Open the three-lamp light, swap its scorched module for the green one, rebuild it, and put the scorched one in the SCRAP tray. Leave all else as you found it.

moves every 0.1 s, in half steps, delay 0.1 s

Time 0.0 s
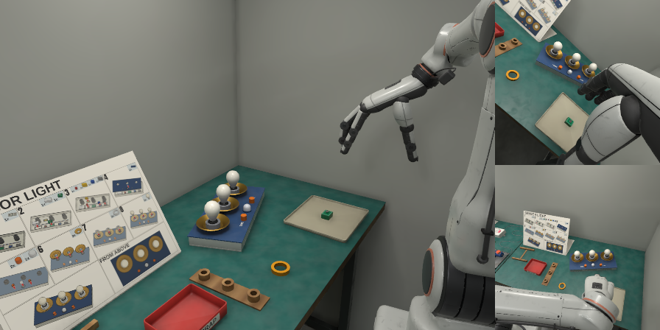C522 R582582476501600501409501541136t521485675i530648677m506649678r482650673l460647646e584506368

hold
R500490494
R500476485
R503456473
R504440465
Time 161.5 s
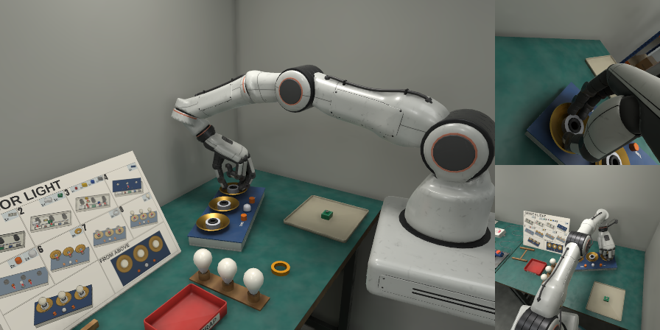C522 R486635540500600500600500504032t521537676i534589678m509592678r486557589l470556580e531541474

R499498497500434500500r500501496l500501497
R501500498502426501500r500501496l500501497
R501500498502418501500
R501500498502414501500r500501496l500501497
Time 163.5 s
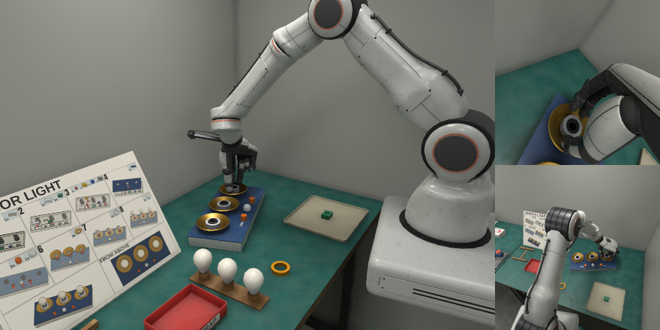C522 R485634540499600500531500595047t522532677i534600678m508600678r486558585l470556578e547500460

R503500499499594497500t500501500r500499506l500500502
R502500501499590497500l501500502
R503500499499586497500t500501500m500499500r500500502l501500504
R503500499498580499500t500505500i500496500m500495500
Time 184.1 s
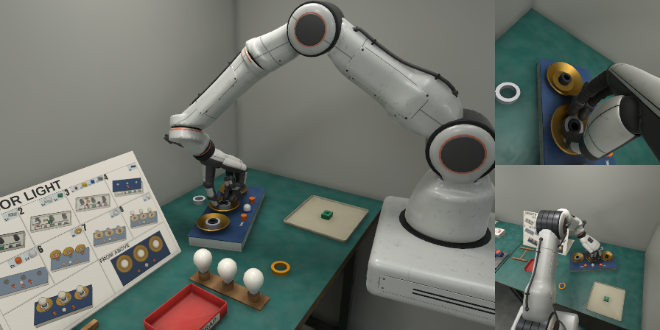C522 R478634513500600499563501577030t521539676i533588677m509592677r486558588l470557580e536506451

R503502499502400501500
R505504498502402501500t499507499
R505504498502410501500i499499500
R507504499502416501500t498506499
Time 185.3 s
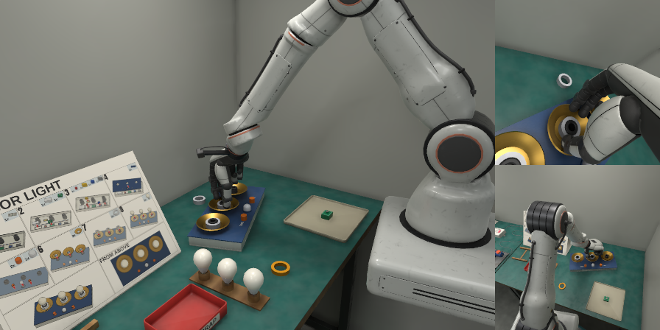C522 R478633513499600500471500596045t521532676i533598678m509599678r486557593l469556583e552490449

R505502498499598497500t500501500i500504500
R503502497499598497500
R503502497499600497500
R503502497498598499500i500503501m500499500
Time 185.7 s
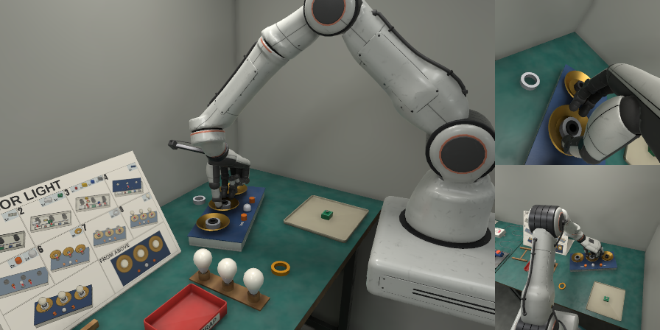C522 R478633513499600501542500591047t521533676i534600677m509601678r486557594l470556584e540500449

R504502500498598499500
R504500500496598498500
R505502498496598498500
R504502500498598499500i500501500
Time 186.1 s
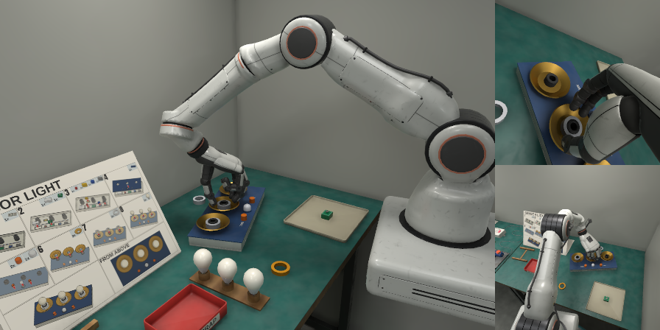C522 R479633513500600501592500539047t521533676i534602678m509600678r486557594l470556584e531516455

R503502499497598501500i500501500
R503502497497598501500i501500500
R505500498497598501500i500499500
R505500498497598503500i500499500
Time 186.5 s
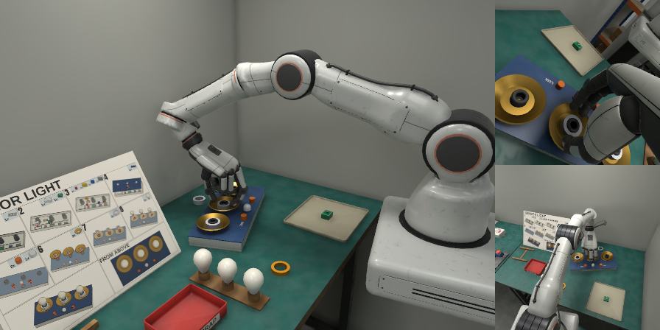C522 R479634513501600501594500465047t521533676i534602678m509600678r486557594l470556584e528534467

R503498497497598503500t500504500i500496500m500496500
R503498497499596502500i500495500
R503498497499582502500t500504500i500495500m500496500
R503500499498546504500t500504500i500495500m500496500
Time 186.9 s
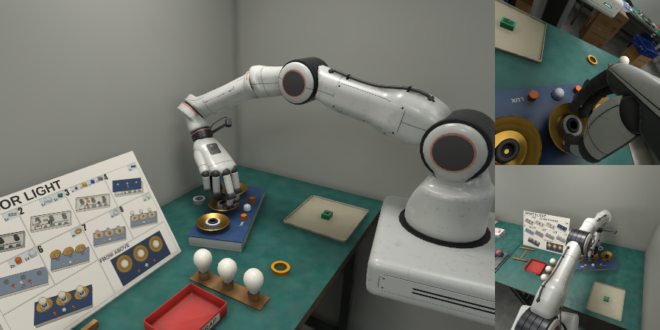C522 R480634512502600501545500411040t521536676i534597678m509597678r486557594l470556584e534536476

R501504498i500495500m500496500
R501502498498502504500t500499500i500495500m500496500
Ri500495500m500501500
Rt500503499i500499499m500499499
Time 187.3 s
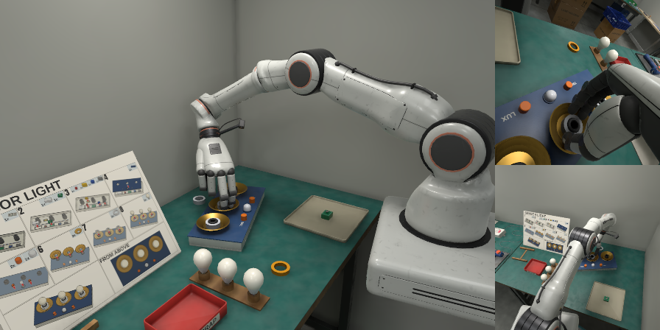C522 R480635512501600500526500403034t522538677i534592678m509594678r486557594l470556584e537532478

Rt501511498i499497499m500496499r500501497l500500498
R500500500500484500500t501518496i499494498m500492498r500500496l501500496
R500500500500446500500t501516497i499493498r500500496l501501496
R500500500500414500500t500510498i499494499m500494498r500500496l501501496
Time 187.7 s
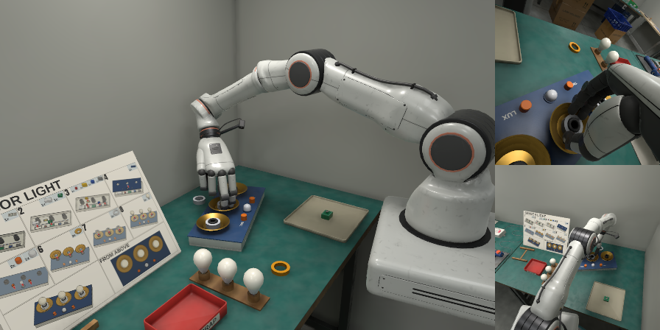C522 R480635512500600500531500405031t522540676i534591678m509593678r486557591l470556582e537533478

R500502500500402500500t500504499i499497499m500496498r500500496l501501497
R500502500503400499500t499503499m500497499r500501497l500501497
R500502500503402499500l500500499
R498502499503400497500
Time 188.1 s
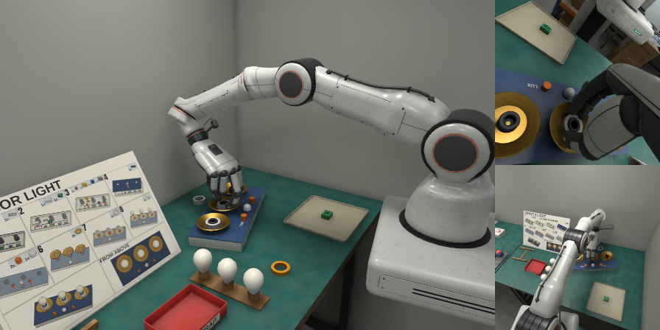C522 R480635513499600499584501446031t522540676i534591678m509594678r486557587l470557578e530536471

R500502500503402497500
R500502500503402499500i500498500r500500501l501500501
R500502500503400499500
R500502500503400499500
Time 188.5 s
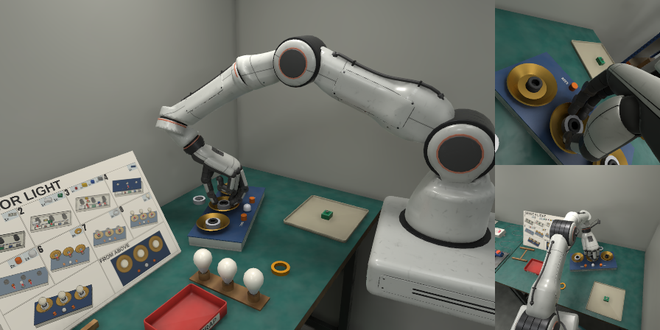C522 R479635513499600499598501518032t521539676i533590678m509593678r486558586l470557578e529522459

R501502498503402499500
R501502498503402499500
R501502498503400499500
R503502499503400499500
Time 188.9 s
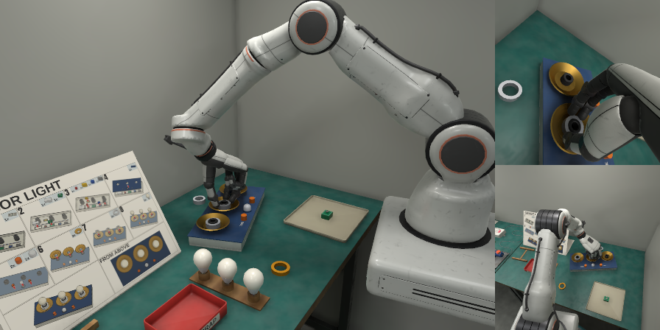C522 R478634513500600499560501580032t521538676i534590678m509593677r486558587l470557578e536505450

R504502500502402501500
R505502498502404501500t499507499m500499500l500500501
R505502498502412501500t499508499
R505502498502420501500t499506499
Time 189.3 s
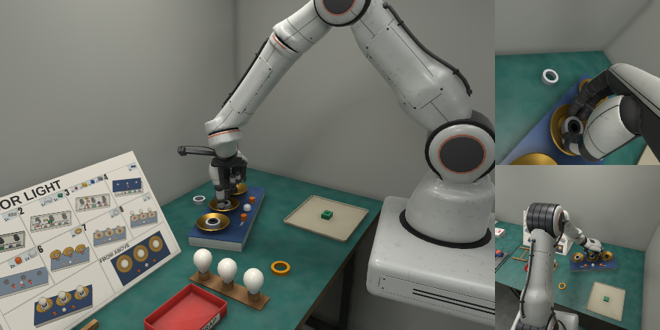C522 R478634512501600500489500599032t523537676i534589678m509592677r486558587l470557579e548493448

R507504499501450503500t499502500
R506504500499482502500t499499500m500500499l500500499
R504500502t499498500i500501500m500501500
R504494502502504501500t499497500i500502500m500502500
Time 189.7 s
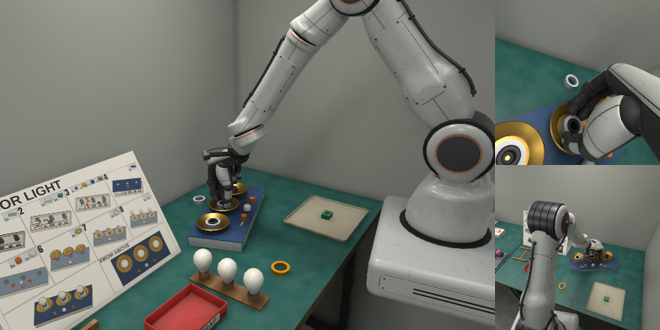C522 R478634511500600500452501588033t524537677i534589678m509592677r486558587l469557579e554489451

R503494503502532501500t499497500i500503500m500503500
R501496503500566500500t499495500i500507500m500506500r500500501l501500501
R500498500500586500500t498496500i500508500r500500503l501500502
R503498499500594500500t498498500m500504500l501498504
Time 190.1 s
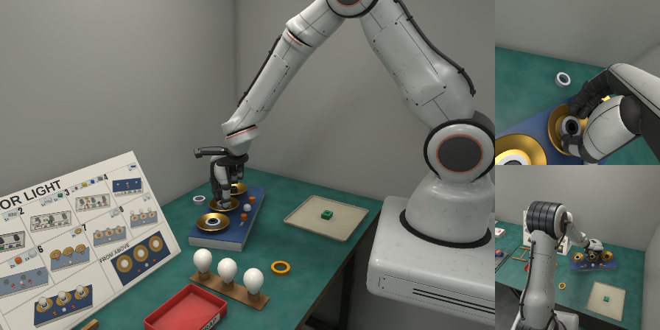C522 R478634512500600500475500597041t523532677i534593678m509596677r486558587l469557579e551491449

R503500499501598498500t499501500i500503500r500500503l501498504
R503500499499598497500t500503500r500500503l500500503
R503500497499598497500t500502500i500503501r500500503l500500502
R503500497498598499500m500500501
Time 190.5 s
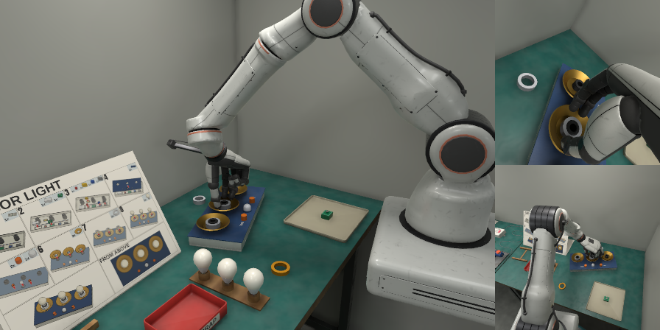C522 R478634513499600501547500588046t522532677i534599678m509600677r486558591l470555583e539501449

R503502499498598499500
R503502499496598498500
R503502499496598498500
R504500500498598499500
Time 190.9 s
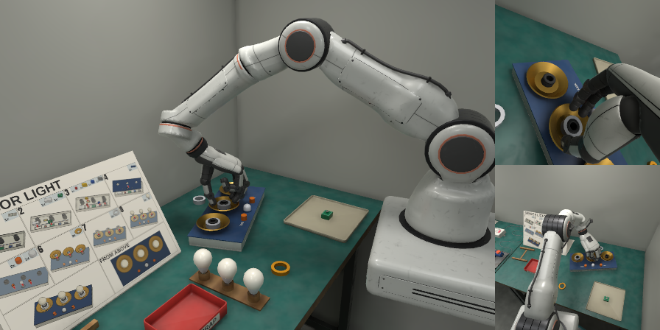C522 R479634513500600501594500533047t522532677i534601678m509600678r486558593l470555584e530518456

R504500500497596501500
R503500499499598502500i500499500
R503500499497598501500
R503498497497598501500t500501500i500498500m500499500
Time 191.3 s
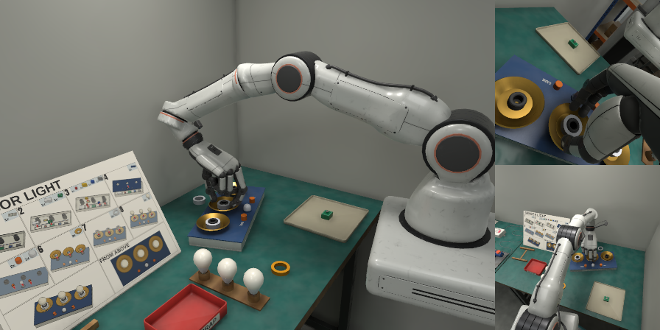C522 R479634513501600501592500460046t522533677i534601678m509600678r486558593l470555584e529534467

R504498500499598502500t500505500i500494500m500494500
R503498499498598504500i500494500
R503498497498574504500t500505500i500493500m500494500
R503500499498534504500t500504500i500493500m500494500
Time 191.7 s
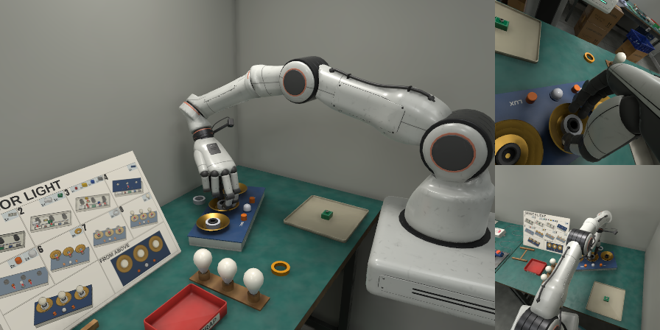C522 R480634512502600501540500409037t522537677i534595678m509595678r486558593l470555584e535535477

R501502498t499500500i500493500m500499500
Rt500501500i500498500m500498499
R502502501t500509498i499496498m500495498r500500499l501501499
Rt501516496i499493497m500491497r500500496l501501496
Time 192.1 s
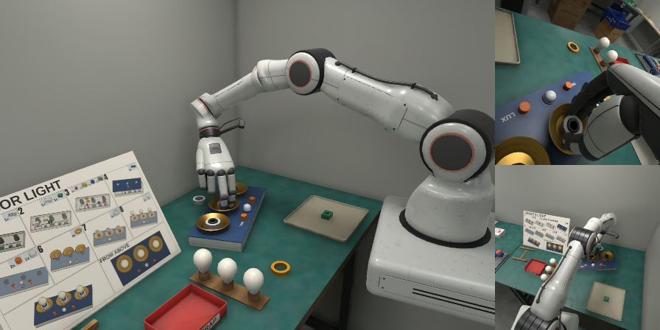C522 R480634512501600500526500403034t521537677i534590679m509594679r486558593l470555584e537532478

Rt501520495i499490497m499489496
R502502501500474500500r499500496l501501496
R501502503500434500500t501514497i498492498m500491497r499500496l501501497
R499504502500408500500t500509498i499495499m500494498r500501496l500501497
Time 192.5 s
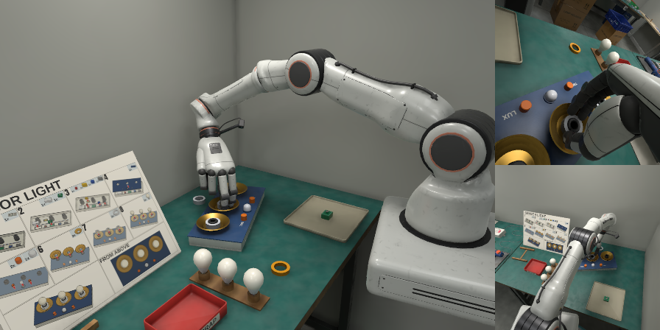C522 R480634512500600500533500406030t522540676i534589678m508593678r486557589l470556580e537534478

R499504502502402501500t500505499i499497499m500495498r500501497l500501497
R497504501503402499500r500501499l500500499
R497504501503400499500
R497504501503398499500r500500502l501499502
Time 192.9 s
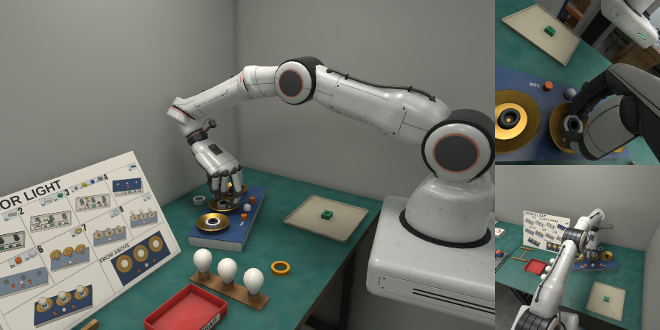C522 R480634513499600499587501450031t522539677i534590678m509593678r486558585l470558577e530536470

R500504500503398499500
R500504500503400497500
R498504499503400497500
R498504499503402499500
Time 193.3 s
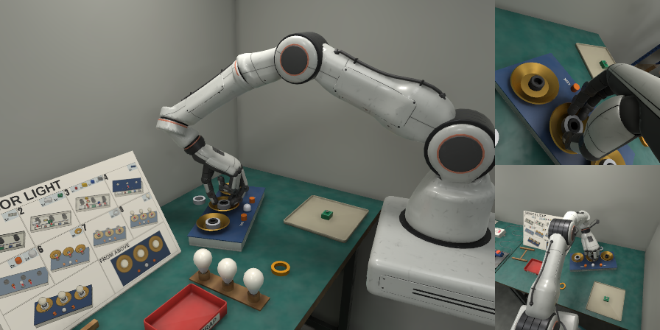C522 R479634513499600499597501524032t522538677i534590678m509593678r486558587l470557579e530520458

R500504500500400500500
R500504500503402499500
R501504498503400499500m500497500l500500501
R503504497502402501500t500508499i500499500
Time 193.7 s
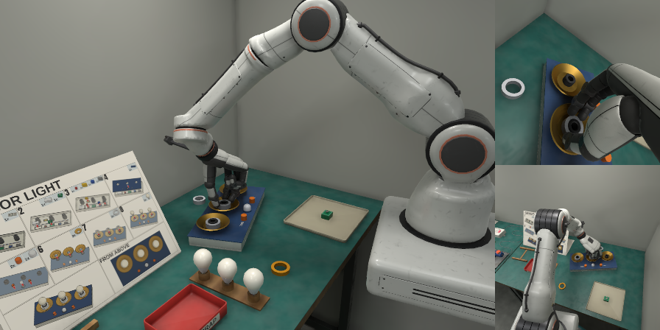C522 R478634513500600499554501584031t522537677i533588678m508592678r486558587l470557579e537503450

R503502499502402501500
R505504498502406501500t499509498
R505504498502412501500i500498499
R505504498502426501500t498506499i500499500m500499500
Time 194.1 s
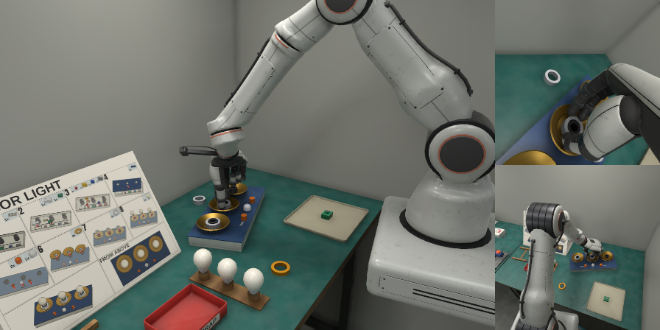C522 R478634512500600500484500599031t523537677i534588678m508591678r486558587l469557579e549492448

R506504500499460502500t499501500i499500500m500499500
R506504500499488502500t499499500i500501500m500501500
R504500502t499498500i500501500m500501500
R504496502502510501500t499497500i500502500m500502500
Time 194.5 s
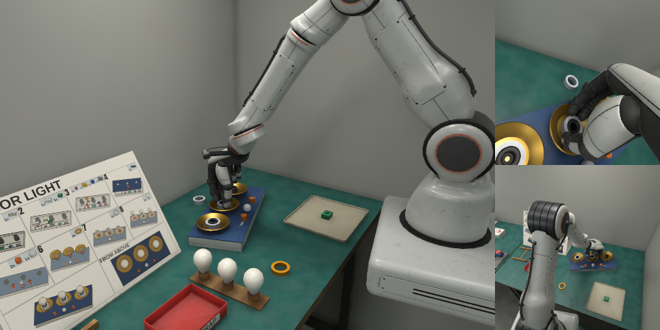C522 R478634511500600499452501588033t524536677i533588678m508592678r486558587l469557579e554489450

R503496503502542501500t499497500i500503500m500503500
R501496503500572500500t499494500i500510500m500508500r500500502l500500501
R502498501499590497500t498495499r500500503l500500502
R503500499499596497500t499499499l501499503
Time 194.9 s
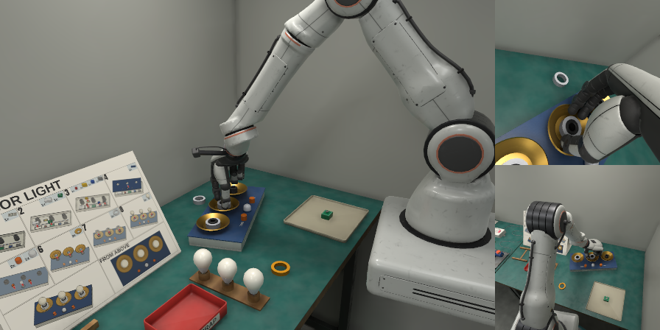C522 R478634513499600500480500598042t523532677i534593678m509596678r486558588l469557580e550491449

R503502497501598498500t499503500m500502500r500500503l501499504
R503502497501598498500i500502500r500500503l500500502
R503500499499598497500l500500502
R503500499496598498500t500501500r500499502
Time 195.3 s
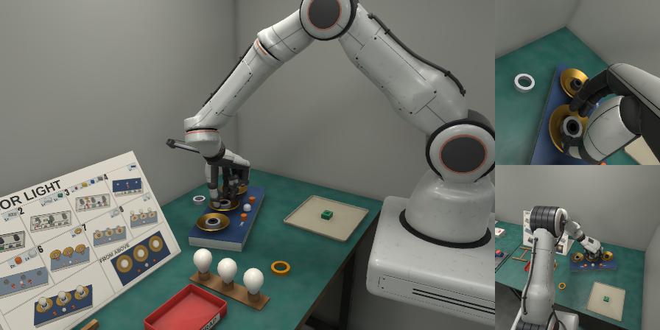C522 R479634513499600501551500586047t522532677i534599678m509600678r486558592l470556584e539502449

R503500499498598499500
R503500499498598499500
R502500501498598499500m500499500
R504502502497598501500
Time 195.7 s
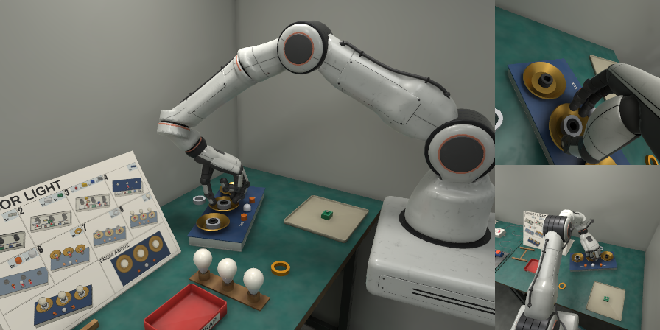C522 R479633513500600501596500528047t522532677i534600678m509601678r486557594l470556585e530519457

R504502500497598501500
R504500500497598501500
R503498499499598502500
R504498500499598502500t500502500i500499500m500497500
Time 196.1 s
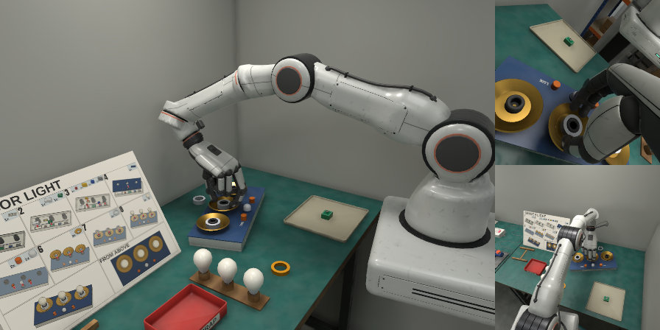C522 R480634512501600501589500455046t522533677i534600678m509600678r486557594l470556585e529536468

R504498500498596504500t500505500i500496500m500495500
R504498500498592504500m500495500
R503498499497562503500t500505500i500496500m500495500
R502502501498524504500t499500500i500496500m500495500
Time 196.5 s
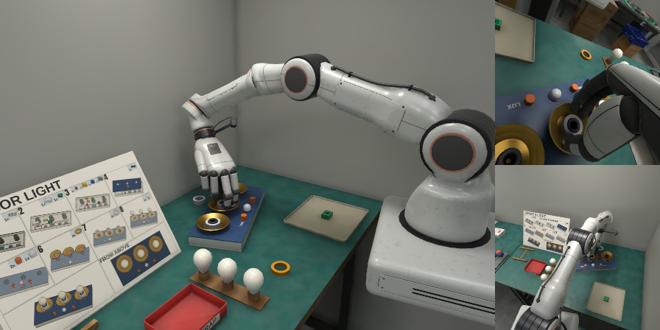C522 R480634512502600501536500407039t522536677i534597678m509595678r486557594l470556585e536534477

Rt500499500m501500500
Ri500496500
Ri500496500m500500499
hold
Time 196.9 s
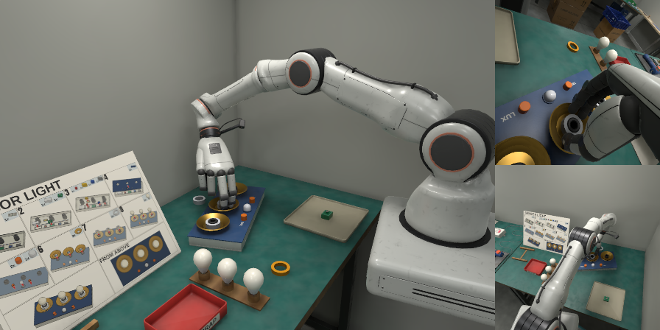C522 R480635512500600500526500403037t521536677i534593678m509595678r486557594l470556585e538532478

R503500499500494500500t500504499i500499500m500497499
R502500501500462500500t501512498i499497499m500494498r500500497l501500497
R501500503500424500500t501518496i499493498m500491497r500500496l501501496
R499500502500406500500t501518496i499492498m499490497r500500496
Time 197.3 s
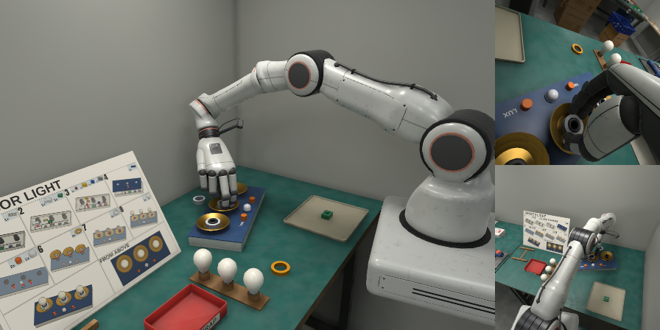C522 R480635512500600500538500407034t522538676i534592678m509594678r486557593l470556584e536534477

R498500499503402499500t500518496i499491498m499489497r500500496l501501496
R498500499503402499500r499500496
R498502499503402499500r499500496l500501497
R500502500503400497500r500501496l500501497
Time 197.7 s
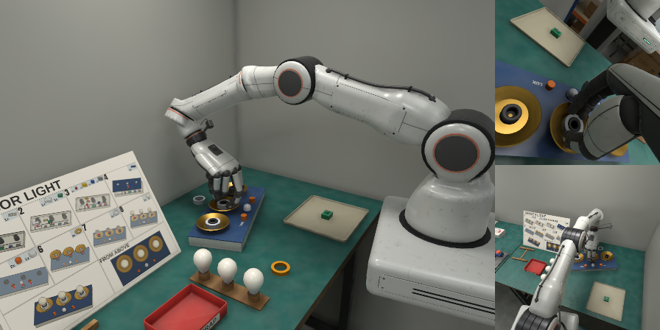C522 R480634513499600499590501456032t522540677i534591678m508594678r486557587l470557579e529535469

R500502500503402497500
R500502500503400499500r500501496l500501497
R500502500503400499500
R501502498503402499500r499501497l500501497
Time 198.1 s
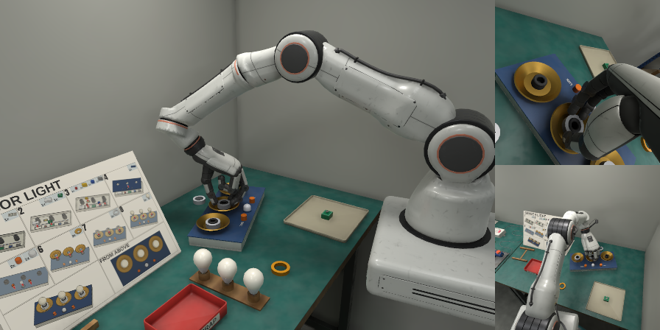C522 R479634513499600499596501529031t522539677i534590678m508593678r486558583l470558575e530519457

R501502498503402499500
R503502499503402499500t500518495r500502498
R502502501503402499500
R502502501502402501500
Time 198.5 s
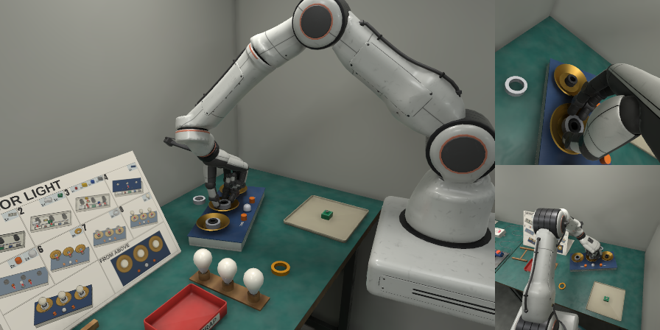C522 R478634513500600499550501587031t522538677i534589678m508592678r486559580l469559573e538502449

R503502499502404501500i499495498m501492497r499502499
R503502499502408501500
R504502500501414503500
R504502500501436503500t500510498i500498500m500496499r500499500
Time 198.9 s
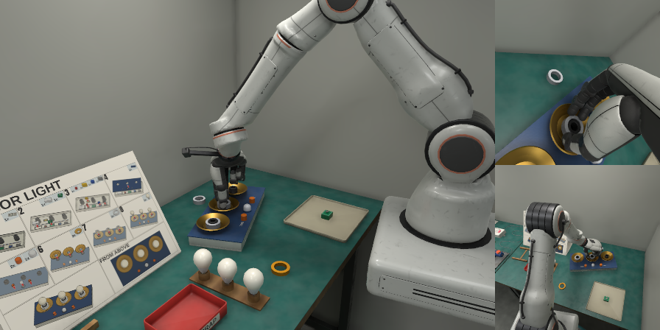C522 R478634512501600500479500598032t522537677i533588677m509591678r486561579l469559572e550492449

Rt499500500i500500501m499500500
R504500502499494502500t499499500i499500500m499501500
R504498502t499498500i499501500m500501500
R503496503502520501500t499498500i500502500m500502500
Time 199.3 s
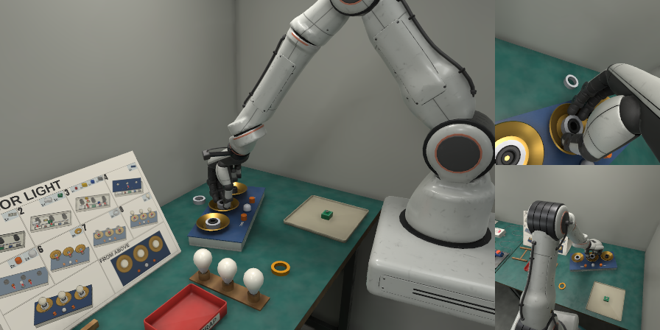C522 R478634511500600500452500588034t523535677i534590678m508592678r486560579l469559572e554489450

R503494503502558501500t499498500i500502500m500503500
R499496502500584500500t499496500i500508500m500507500r500499505l501498504
R500498500500594500500t499497499i500508500l500498504
R503500499501598498500r500498510l501497508
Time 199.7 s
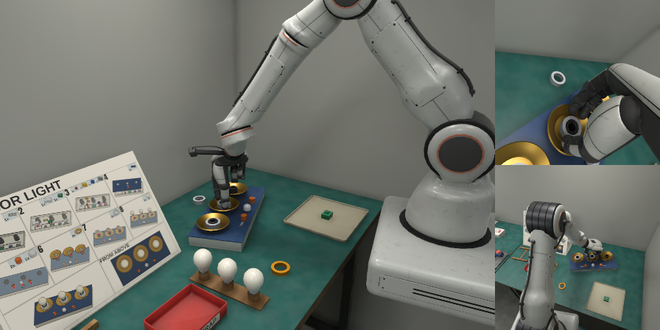C522 R478633513499600500487500599042t522532677i533594678m508596678r486559581l469559573e549492448

R503500497499598497500t500501500l500499505
R503500497498598499500t500503500i501503500r500500505l500500504
R503500497498598499500r500500503l501500502
R503500499498600499500r500500503l501499504
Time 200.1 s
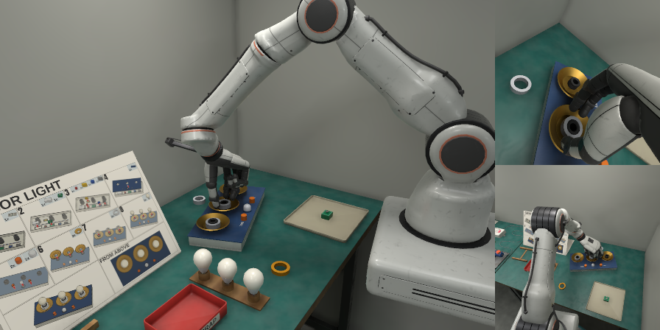C522 R479633513499600501557500582047t521531677i534599678m508600678r486558590l469556581e538503449

R503502499498600499500l501500502
R503502499498598499500r500500502l501500502
R503500499498598499500i499500500
R503500499497600501500
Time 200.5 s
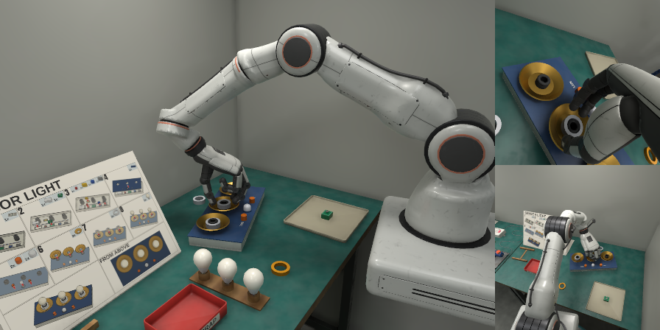C522 R479634513500600501598500521047t521532676i534600678m508600678r486558593l470556584e529521458

R503500499497598501500
R503498499497598501500
R503498497497598503500
R505498498498598504500t500504500i500497500m500496500
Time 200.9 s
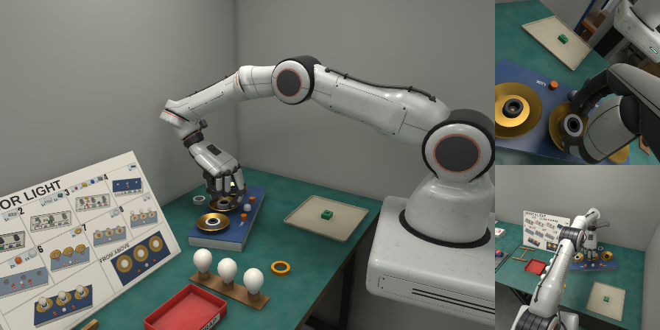C522 R479634513501600501586500449046t521533676i533601678m508600678r486558594l470556585e529537469

R505498498499600502500i500496500m501495500
R502496496497584501500t500504500m501495500
R501498498497546503500t500504500i500496500m500495500
R500502500t500499500i500496500m500495500
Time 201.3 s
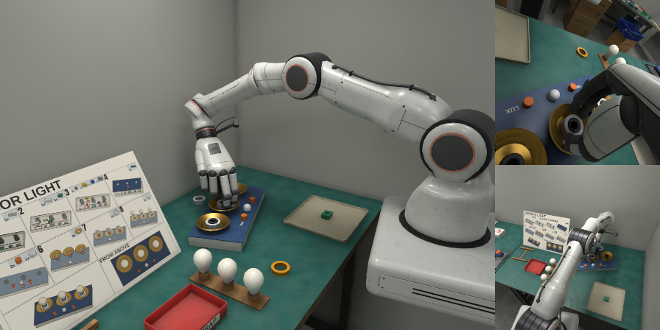C522 R480634512502600501532500405039t521536676i533597678m509595678r486558594l470556585e536534477

R502502501i500496500m499500500
Ri500496500
Ri500496500m500501499
Ri500499500
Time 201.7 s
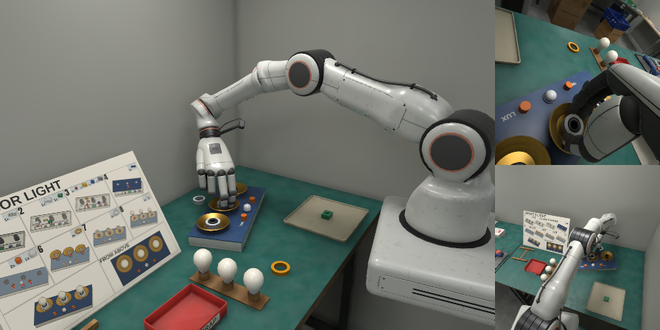C522 R480635512501600500526499404037t521535676i533592678m508595678r486558594l470556585e537533478

R500498500502484501500t501506499i500498499m500496499r500500499l500500499
R500500500502446501500t501513497i499495498m500493498r500500496l500500496
R500500500500414500500t502519496i499492498m500490497l501500496
R500500500500402500500t501517496r500500496l501501496
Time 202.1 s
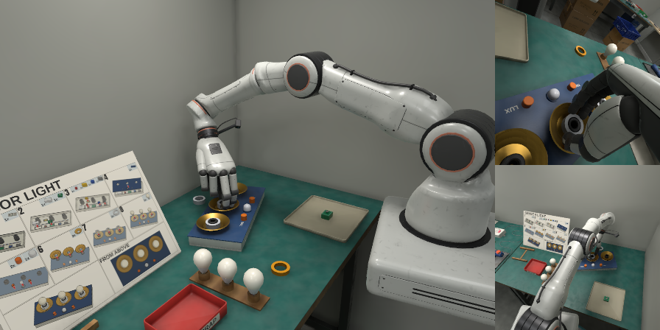C522 R480635512500600500543500410034t522538676i533592678m509594678r486558592l470556583e535535477

R500500500503402499500i499492498m500490497r500500496l501501496
R500500500503402497500r500500496
R500500500503402497500r500501496l500501497
R500500500501402498500r500501496l500501497
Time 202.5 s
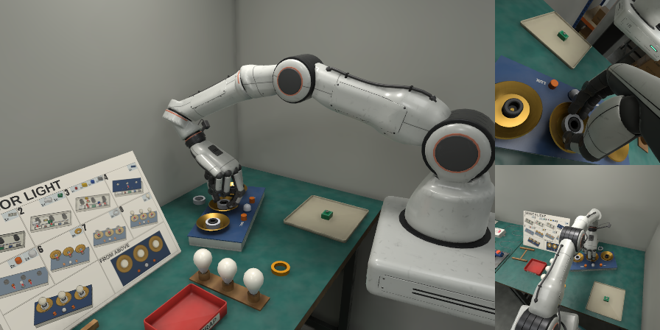C522 R479635513499600499593501464032t522539676i534591678m509594678r486557587l470557578e529533467

R499500502501402498500
R499500502503402499500r499501496l500501497
R500500500504402500500
R500500500504404500500
